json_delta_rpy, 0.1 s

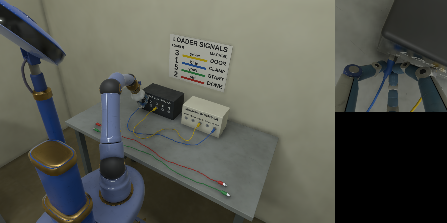R 623 266 67, 45 -3 -89, -8 -100 -1, 10, tips 0 -18 145, 8 7 144, -7 9 143. Base. Camera -401 -539 874, 72 43 -55, 53 -85 3

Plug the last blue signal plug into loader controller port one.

{"arm": {"position": {"x": -3.2, "y": -0.4, "z": 2.1}, "grip": 0.09, "thumb": {"thumb_x": 0.0, "thumb_y": -1.5, "thumb_z": 0.0}, "index": {"index_x": 1.0, "index_y": 1.3, "index_z": 0.1}, "middle": {"middle_x": -0.8, "middle_y": 1.0, "middle_z": 0.1}}}
